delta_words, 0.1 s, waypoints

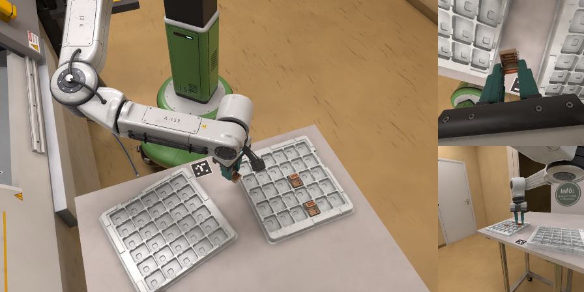R 38 775 472, 0 100 0, -63 0 -77, 25. Camera 856, 1 82 58, 100 -1 0

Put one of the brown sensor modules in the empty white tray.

R left 39 up 2 near 10 ccw 22 close 25
